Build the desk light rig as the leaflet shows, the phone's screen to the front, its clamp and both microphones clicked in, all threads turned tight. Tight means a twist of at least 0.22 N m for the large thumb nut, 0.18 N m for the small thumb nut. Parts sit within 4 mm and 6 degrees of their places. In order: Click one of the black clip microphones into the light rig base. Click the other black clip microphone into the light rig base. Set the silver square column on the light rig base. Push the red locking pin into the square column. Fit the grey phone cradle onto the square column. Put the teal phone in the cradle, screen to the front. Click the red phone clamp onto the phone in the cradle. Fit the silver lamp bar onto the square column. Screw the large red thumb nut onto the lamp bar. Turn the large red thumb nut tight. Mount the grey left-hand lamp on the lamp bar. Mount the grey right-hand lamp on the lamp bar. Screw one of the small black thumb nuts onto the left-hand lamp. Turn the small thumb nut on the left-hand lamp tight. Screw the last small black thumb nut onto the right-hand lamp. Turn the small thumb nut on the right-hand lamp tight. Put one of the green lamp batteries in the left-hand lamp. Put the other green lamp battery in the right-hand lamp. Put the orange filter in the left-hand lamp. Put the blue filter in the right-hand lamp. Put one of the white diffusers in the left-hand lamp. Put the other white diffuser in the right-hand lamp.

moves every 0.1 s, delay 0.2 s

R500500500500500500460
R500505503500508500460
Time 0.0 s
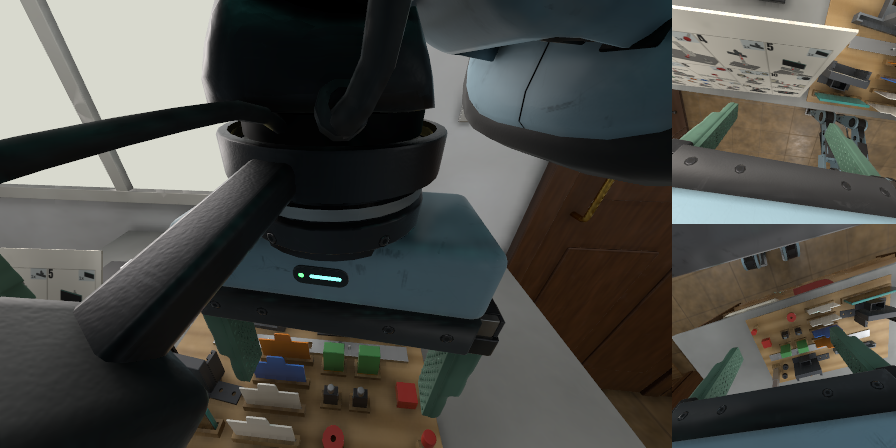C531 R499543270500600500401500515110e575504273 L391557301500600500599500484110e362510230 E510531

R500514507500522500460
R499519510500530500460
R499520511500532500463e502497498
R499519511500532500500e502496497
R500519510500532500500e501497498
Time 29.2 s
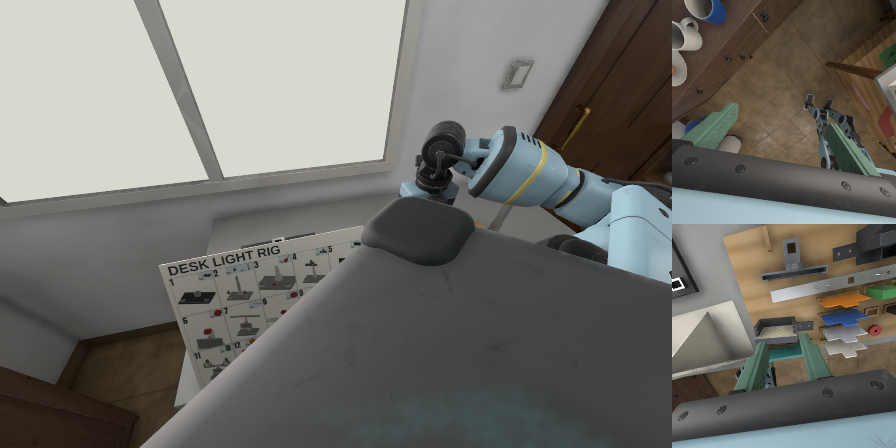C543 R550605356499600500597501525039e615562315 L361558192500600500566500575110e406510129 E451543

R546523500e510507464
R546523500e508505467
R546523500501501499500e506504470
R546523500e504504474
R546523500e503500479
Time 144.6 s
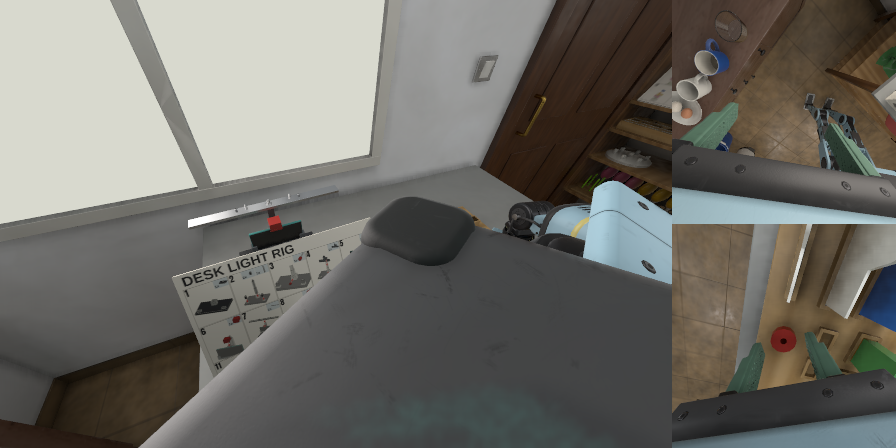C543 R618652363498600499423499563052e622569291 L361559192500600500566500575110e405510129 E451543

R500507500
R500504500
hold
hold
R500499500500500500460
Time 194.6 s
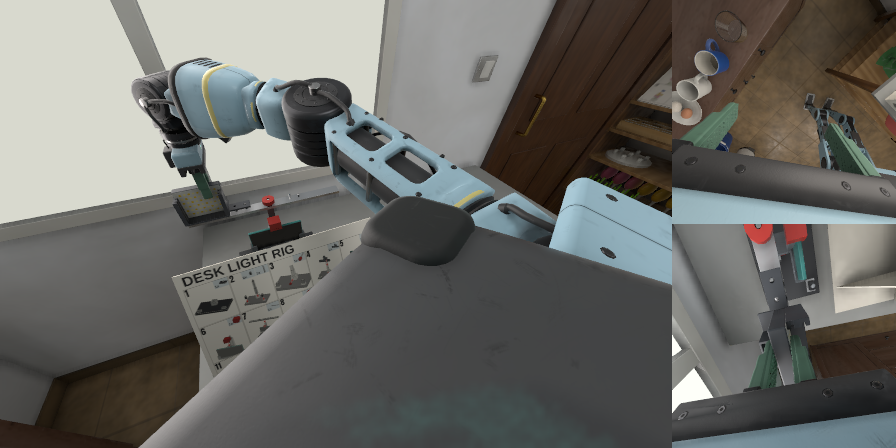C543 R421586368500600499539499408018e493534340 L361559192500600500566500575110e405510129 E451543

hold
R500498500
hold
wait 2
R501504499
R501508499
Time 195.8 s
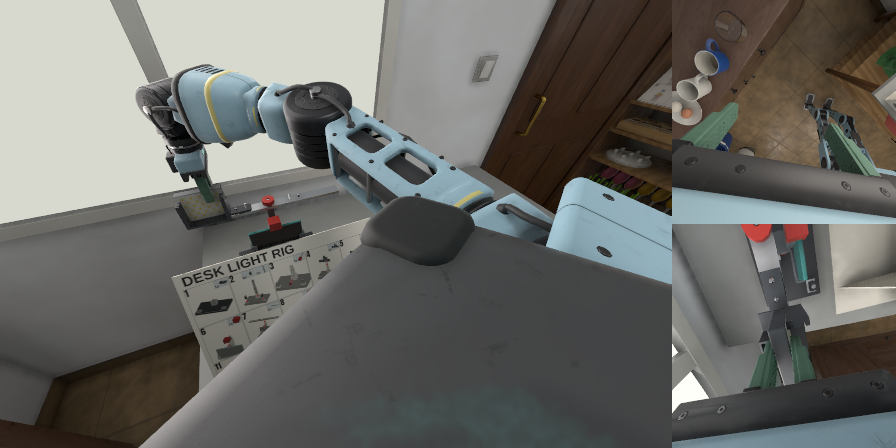C543 R421589368500600499539499408018e493535341 L361559192500600500566500575110e405510129 E451543

hold
R500500500500500500512
hold
hold
hold
hold
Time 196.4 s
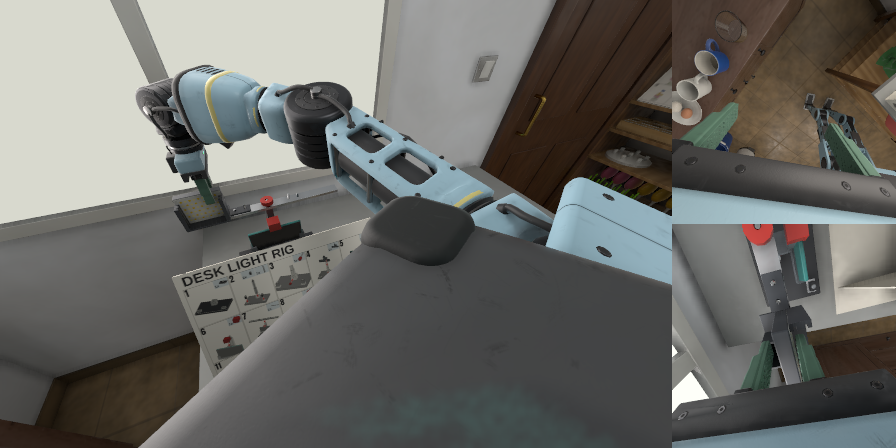C543 R421589368500600500539500408030e493535341 L361559192500600500566500575110e405510129 E451543

hold
R500482500
R503466500
R517473498
R532491495500501500500
R542500495
R548503495499501500500
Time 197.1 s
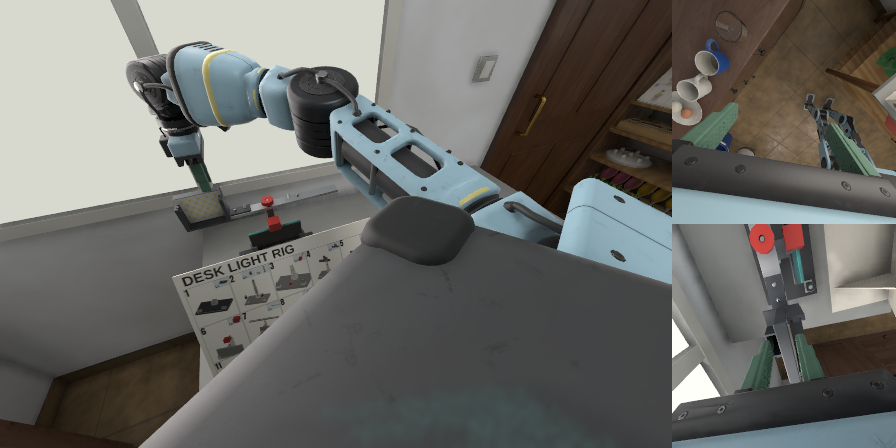C543 R424580367500600500539500408030e497530343 L361559192500600500566500575110e406510130 E451543

R551505493499502500500e555496519
R551505492499502500506e554497514
R552505492
R552506493500502499500
R552506494
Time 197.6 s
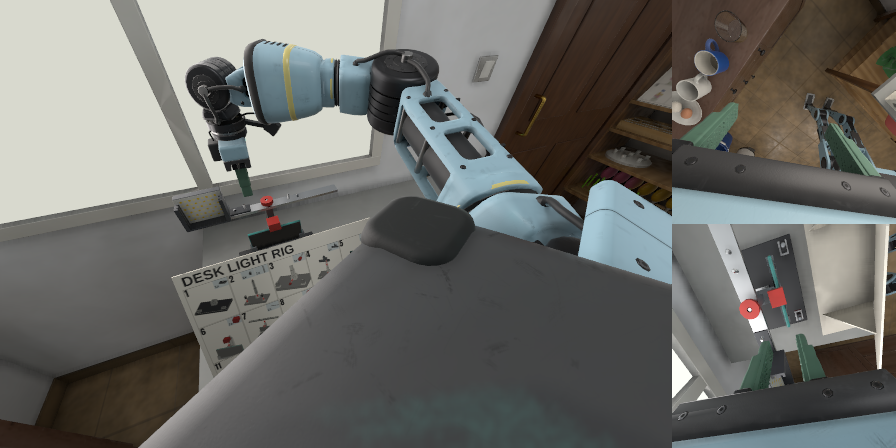C543 R449581364499600500536500407036e527527354 L361559192500600500566500575110e405510130 E451543

R552506493499501499500
R552506493499502500500
R552506493
R552505493499501499500
R551505493499502499500
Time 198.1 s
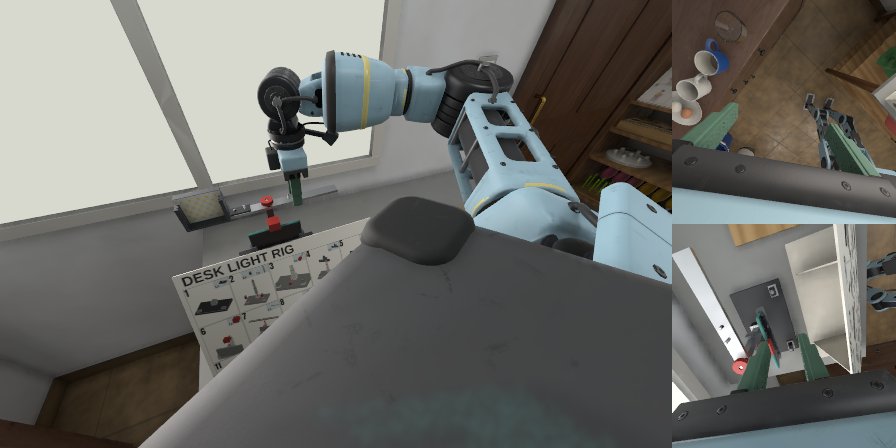C543 R478584361499600500533501406036e556531356 L361559192500600500566500575110e405510130 E451543

R551506493
R551506493500501500500
R550505494500501500500
R550505494500502499500
R546514494
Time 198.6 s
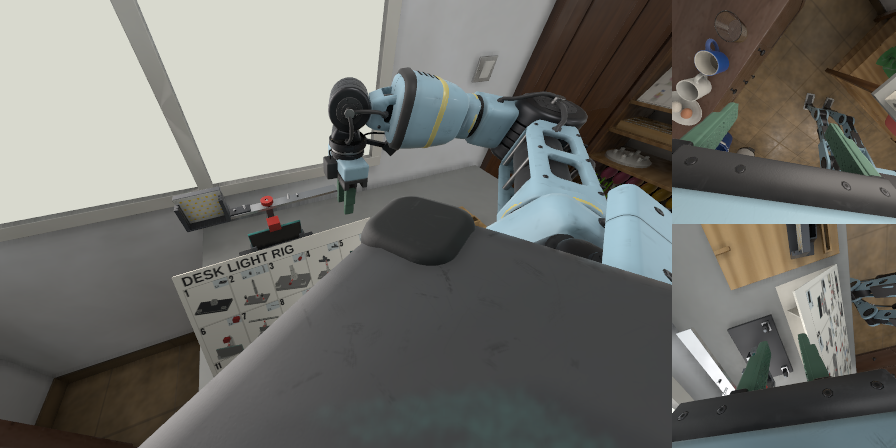C543 R507587358499600500531500405036e583541348 L361559192500600500566500575110e405510129 E451543

R539528495500501499500e533523471
R533537496e528523472
R531541496e525521471
R529540496500501500500e523517470
R530542496
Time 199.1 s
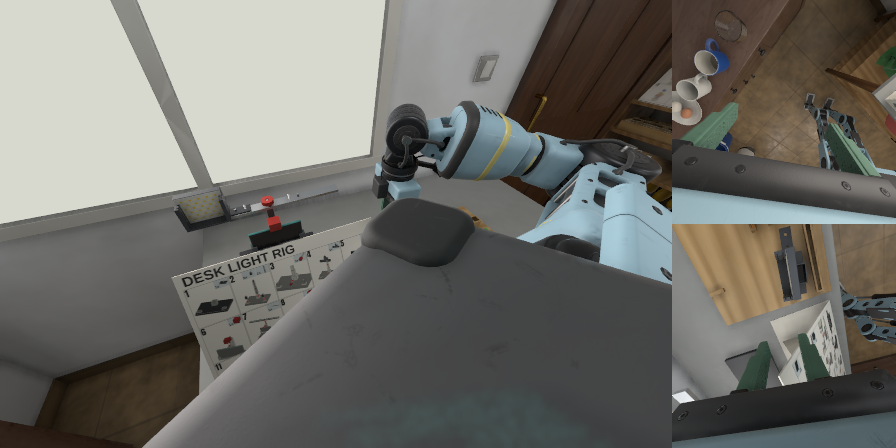C543 R531598354500600500528500404036e604553332 L361558191500600500566500575110e406510129 E451543

R530543496500501500500
R528539497
R524533497500501500500e511506479
R518525498e507506485
R512517499
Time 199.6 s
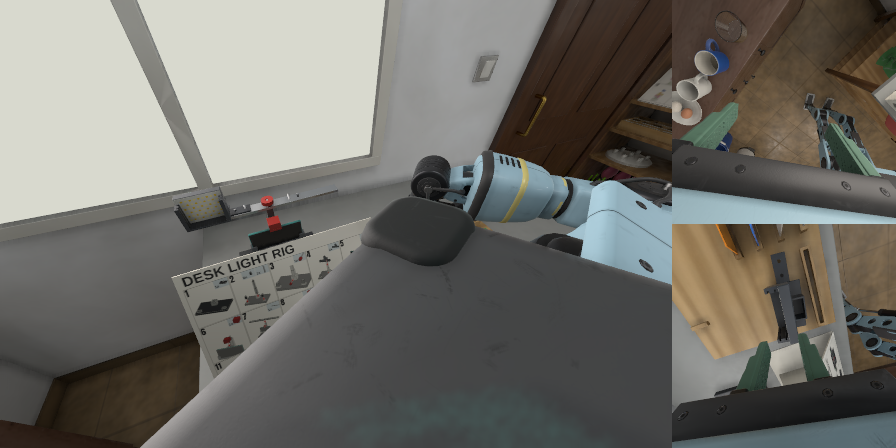C543 R547621353500600500527500404036e615560316 L361558192500600500566500575110e406510129 E451543

R508511499
R504505499
hold
R500500500
hold
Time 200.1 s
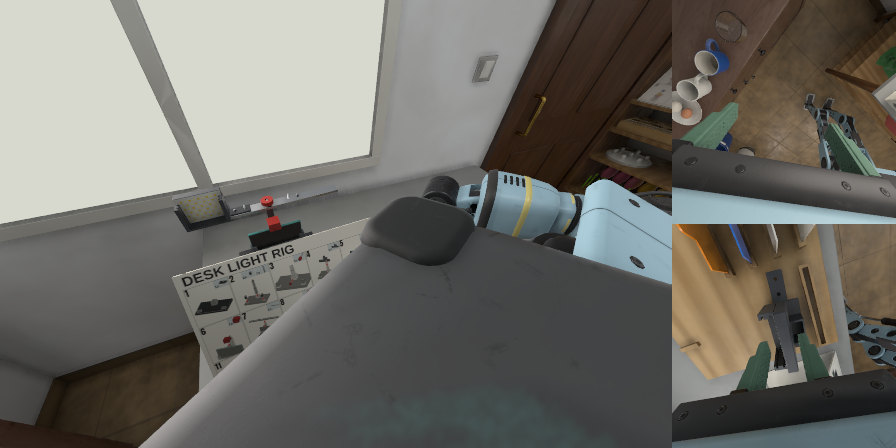C543 R553630352500600500526500403036e617561311 L361559192500600500566500575110e405510129 E451543

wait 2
R500513500500501499500
R501526500
R501527501500500499500
R501522501e495492512
R500516499e496489511
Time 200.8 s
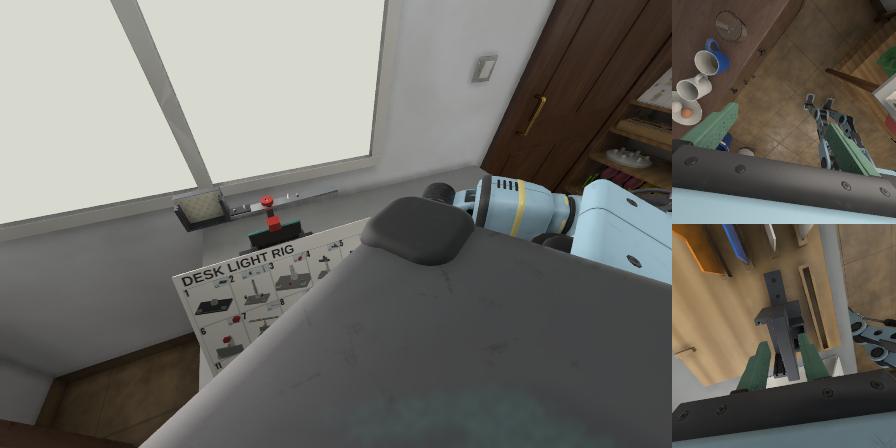C543 R553636353501600500525500403036e616561313 L361559192500600500566500575110e405510130 E451543

R500511499e497492508
R500505500
hold
hold
R500500500500500500464
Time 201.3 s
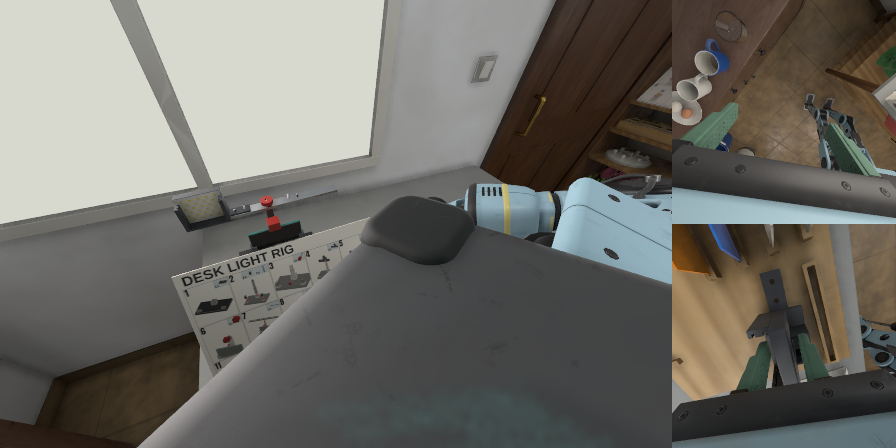C543 R553644353501600500526500403036e614557318 L360559192500600500566500575110e405510130 E451543

hold
hold
hold
hold
hold
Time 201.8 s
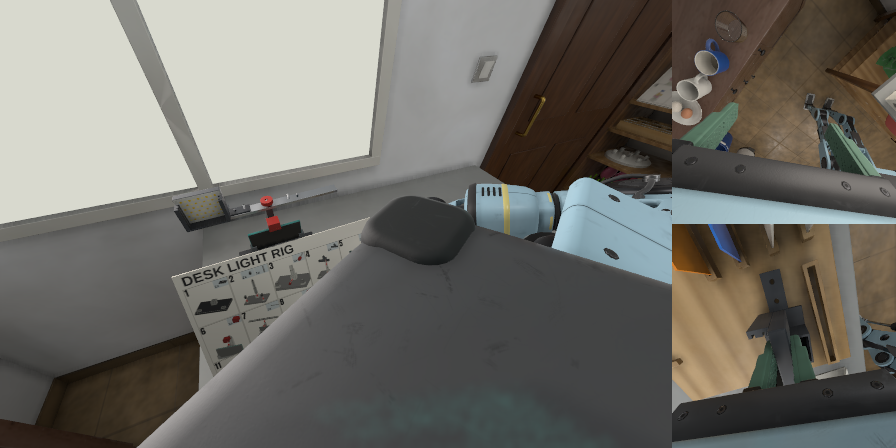C543 R553645353501600500525500403018e614557318 L360559192500600500566500575110e405510130 E451543

R500485500
R500470500
R499462500
R500461500e506501488
R500464500e505502490
R499468500e503502494
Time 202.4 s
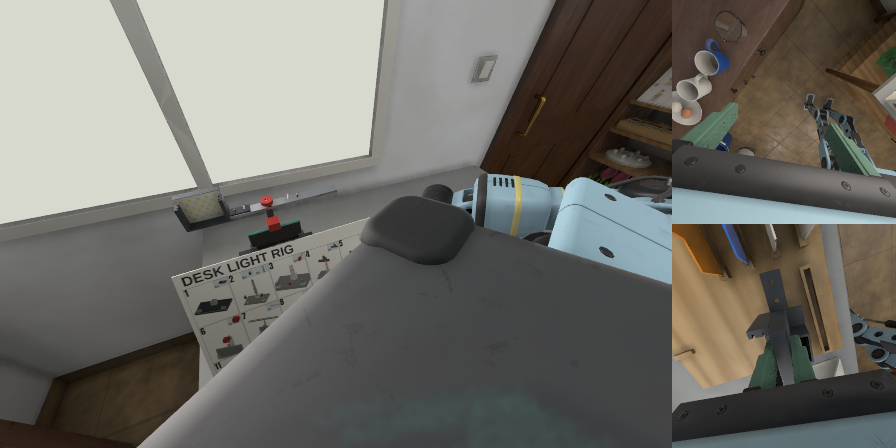C543 R553634353501600500526500403018e616557315 L360559192500600500566500575110e405510130 E451543

R499474500
R500482500
R500488500
R500492501
R500496500
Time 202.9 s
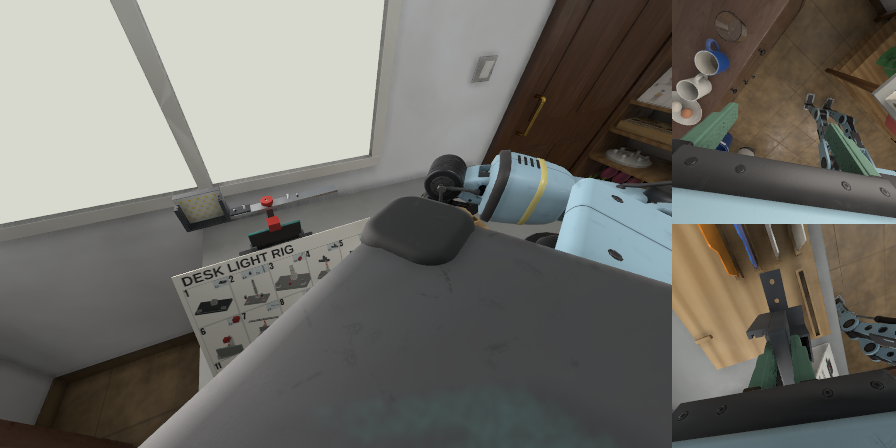C543 R553618352501600500526500403018e618557311 L360559192500600500566500575110e405510130 E451543

hold
hold
hold
B497497504
B493491511
B489484519
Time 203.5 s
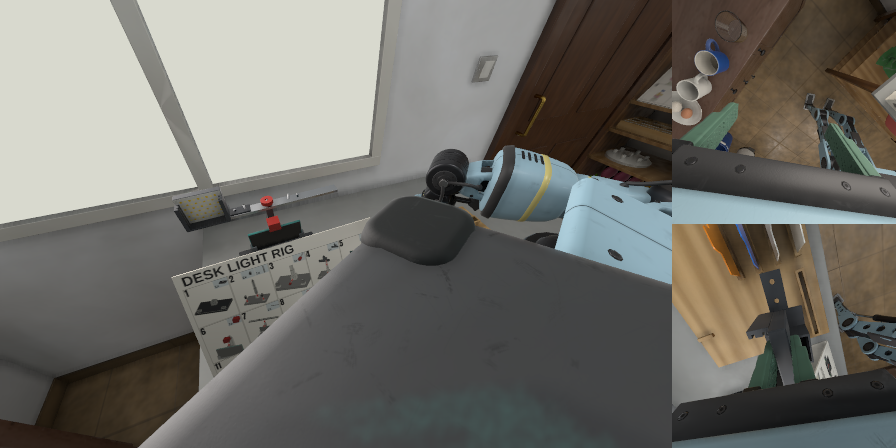C543 R553616353502600500526500403018e618557311 L360559192500600500566500575110e405510130 E451543

B485477526
B482472532
B479469536
B478467539
B477466541
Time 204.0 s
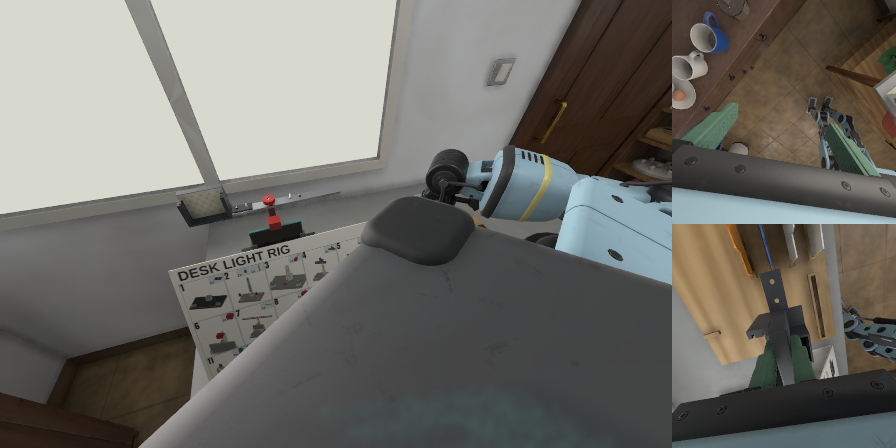C543 R553615353502600500526500403018e618557311 L361559192500600500566500575110e405510130 E451543

B477466540
B479468538
B481470534
B483475529
B486480524
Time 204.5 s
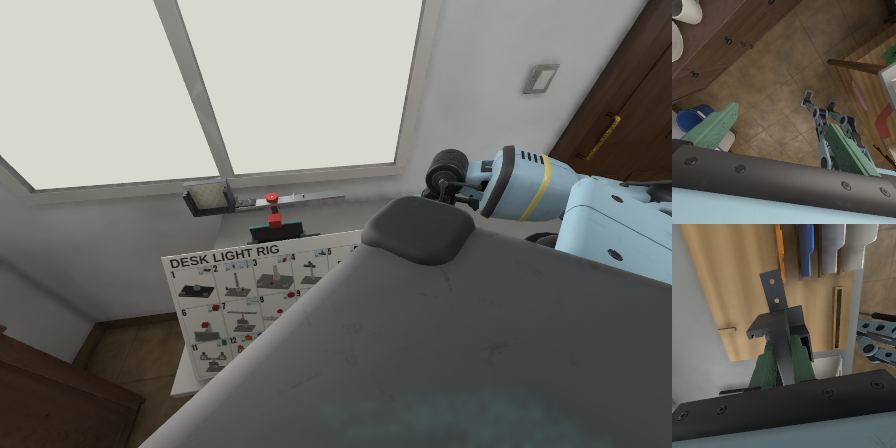C543 R553616353501600500526500403018e617557311 L360558192500600500566500575110e405510130 E451543

B491487517
B496493508
hold
hold
hold
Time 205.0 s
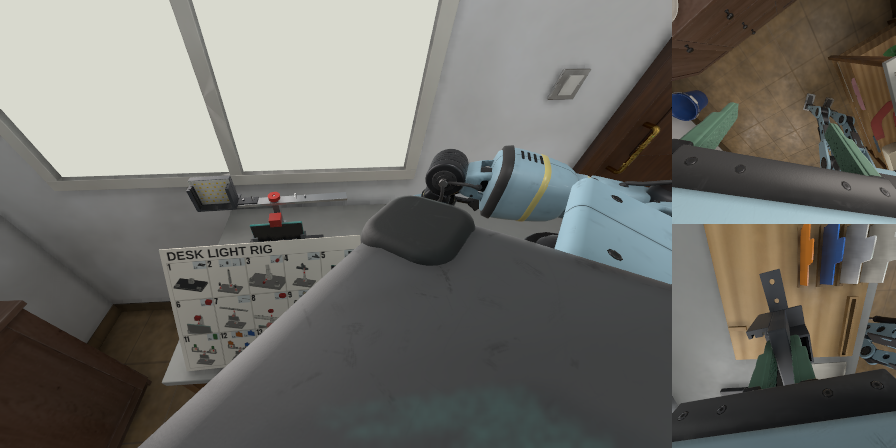C543 R553616353501600500526500403018e617557311 L360558192499600500566500575110e405510129 E451543

hold
hold
hold
hold
hold
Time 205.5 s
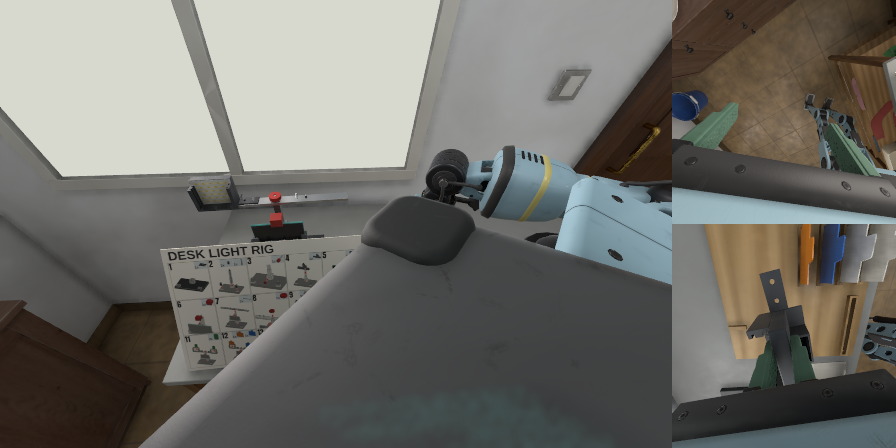C543 R553616353501600500526500403018e618557311 L360559192500600500566500575110e405510130 E451543

hold
hold
R490490505500486500500
R479481510500473500500
R475478512500468500500e485495527
